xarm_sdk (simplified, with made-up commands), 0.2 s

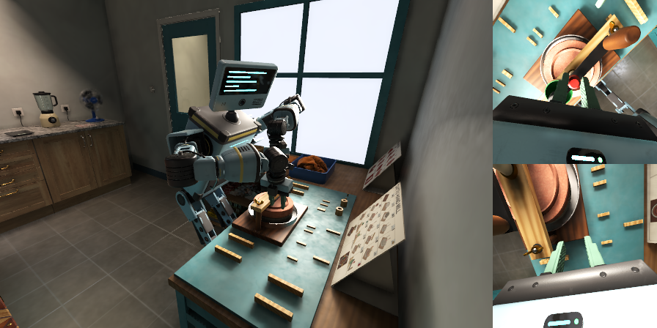R 499 -225 194, 0 26 -97, 100 0 0, 36. L 416 -78 250, 13 -22 -97, -86 -50 0, 23. Base. Camera 800 -944 651, -49 79 -35, 85 53 1
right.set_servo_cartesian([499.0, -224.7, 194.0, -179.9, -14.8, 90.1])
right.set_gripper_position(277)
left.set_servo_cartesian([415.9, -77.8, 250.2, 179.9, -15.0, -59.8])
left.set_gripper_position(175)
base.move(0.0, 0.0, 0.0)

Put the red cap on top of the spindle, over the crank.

left.set_servo_cartesian([415.9, -77.8, 245.2, 179.9, -15.0, -60.3])
left.set_gripper_position(2)
base.move(0.0, -0.2, 0.0)
